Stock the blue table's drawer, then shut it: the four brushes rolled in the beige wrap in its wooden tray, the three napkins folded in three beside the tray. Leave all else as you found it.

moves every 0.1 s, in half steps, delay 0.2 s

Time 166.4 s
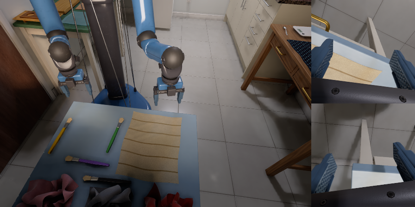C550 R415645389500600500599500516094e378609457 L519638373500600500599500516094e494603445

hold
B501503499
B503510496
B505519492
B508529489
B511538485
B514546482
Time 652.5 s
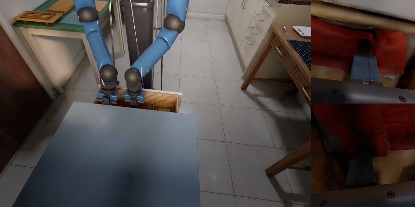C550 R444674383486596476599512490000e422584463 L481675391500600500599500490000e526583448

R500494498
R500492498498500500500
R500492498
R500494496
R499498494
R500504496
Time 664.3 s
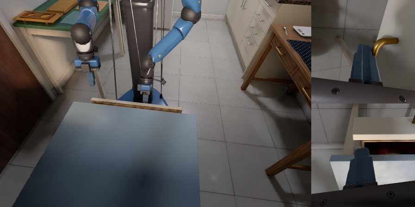C550 R432634395499598479600502507000e418581485 L493674394495587451491451414000e547580467

L496500466482500502500
L496500466484500502500
L496500464484498502500
L496500466482498502500
L496500466484500502500
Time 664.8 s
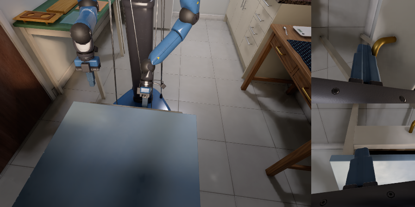C550 R432634395499598479600502507000e418581485 L492674386493578438492438422000e545581465

L496500468488500501500
L497498470492500501500
L497498472494500501500
L497498472494500501500
L497498472
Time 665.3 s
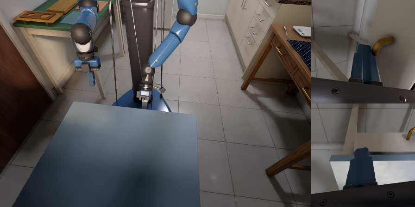C550 R432634394499598479600502507000e418581485 L491674379492573432492431428000e542582463

L497498474496498500500
L498498482
hold
L499498492498500500500
hold
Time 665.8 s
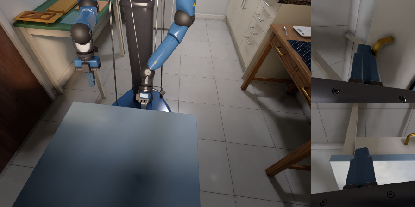C550 R432634394499598479600502507000e418581485 L491674376492571430492430429000e539582461

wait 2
L499498490
L498498486
L498498486
L498498486
L498498486
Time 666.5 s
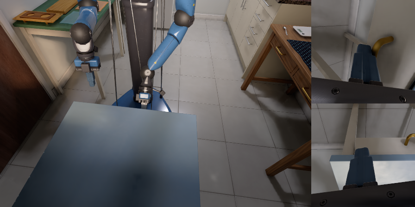C550 R432634395499598479600502507000e418581485 L491674376492571430492430429000e539583461

L496498486
L498498486
L498498486
L498498486
L496498486
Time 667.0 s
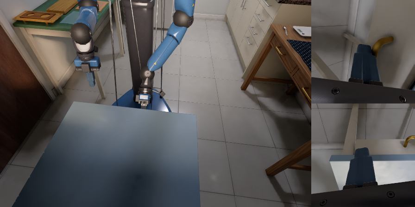C550 R432634394499598479600502507000e418581485 L491674374492571430492430429000e538583460

L496498486
L496498486
L496498486
L496498486
L496498484
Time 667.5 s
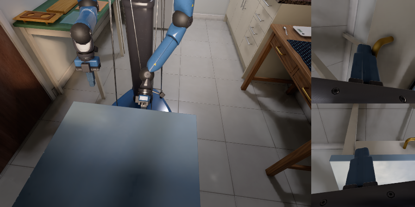C550 R432634394499598479600502507000e418581485 L491675372493571430492430429000e537583459

L496498484
L496496486
L496496486
L496496484
L496496484
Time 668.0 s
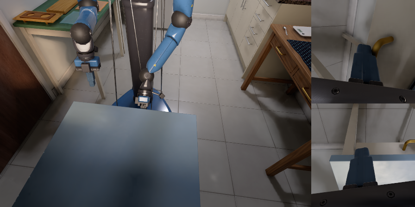C550 R432634394499598479600502507000e418581485 L490675370492571430492430429000e536583459

L496496486498498500500
L496496486
L496496484
L496496482
L500500498500500500500
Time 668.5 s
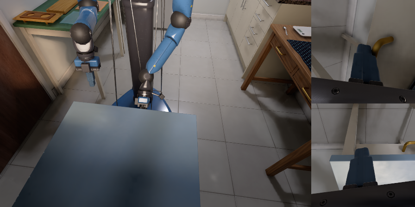C550 R432634395499598479600502507000e418581485 L490675369493571430492430429000e535583458

hold
L500498498
hold
hold
hold
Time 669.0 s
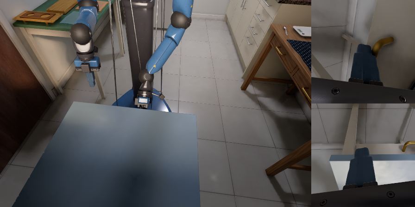C550 R432635394499598479600502507000e418581485 L490675369493571430492430429000e535583458

R497500508500500500540 L500492516498500502500
R494500515500500500540 L502488532
R492498519500500500540 L507488542
R492498519500500500540 L509488541500500500540
R492500519500500500540 L514486539504500500540
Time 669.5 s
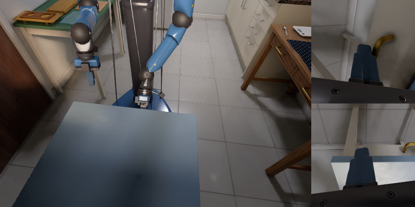C550 R431634397499598479600502507008e418580488 L491673374492571430493429430000e539582462

R490500517500500500540 L518484536508500499540
R490502517500500500540 L520482534510500499540
R490502517500500500540 L522480534510500499540
R488500517500500500529 L524480534508500499540
R488500519 L524480534508500499540
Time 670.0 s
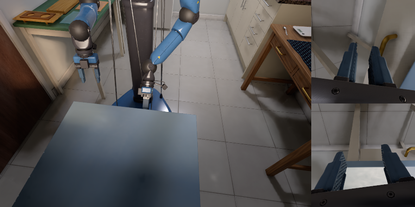C550 R428635401499598479600502507073e418578493 L495668384493575434492434426037e548580469

R490500517 L524478532510500499536
R490500517 L523476530510500499500
R490500515498500500500 L525472523510500499500
R489500513 L526470519510500499500
R491502511498500502500 L528466517510498499500
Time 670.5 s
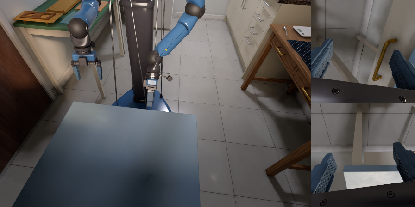C550 R425635406499598479600502507094e420576499 L502662392493580441492441420094e555576478

R491502511496500502500 L528464515510498499500
R491502513 L528464513510500499500
R491502513498500500500 L528464513510500499500
R491500511496500500500 L530464515510500499500
R491500511 L528464513510500499500
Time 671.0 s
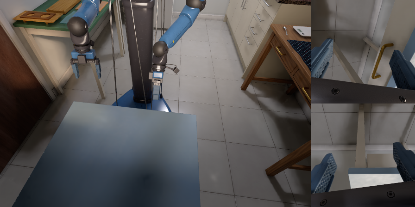C550 R423635410498597477600503507094e421574504 L509653397494586449492449414094e554572489

R491502511496500502500 L528464513512500499500
R491502511 L528464513510500499500
R491502511498500500500 L528464515510500499500
R493500511498502500500 L526468513510500499500
R497500506 L517480508
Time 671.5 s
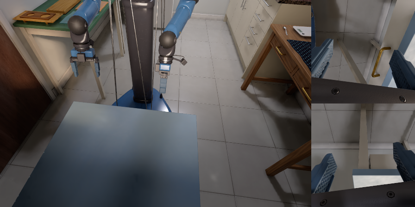C550 R420636413497596474600505507094e423572508 L517642401495591458491458410094e545569499

hold
hold
hold
hold
hold
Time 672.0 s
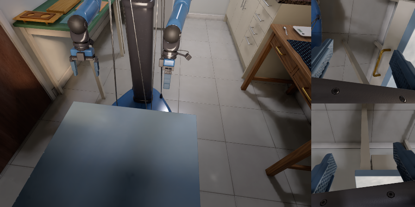C550 R420636414497596473600505506094e423571509 L520639402495592461491461408094e542568501

hold
hold
hold
hold
hold
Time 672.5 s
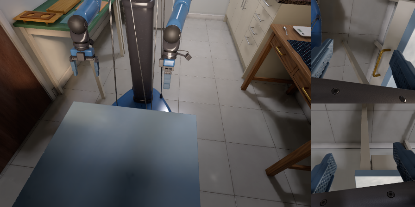C550 R420636414497596473600505506094e423571509 L520639402495592461491461408094e542568501

hold
hold
hold
hold
hold
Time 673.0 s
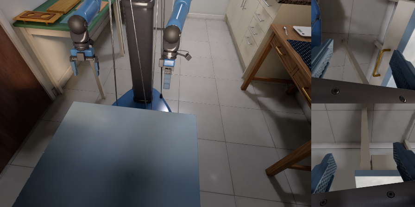C550 R420636414497596473600505506094e423571509 L520639402495592461491461408094e542568501

done
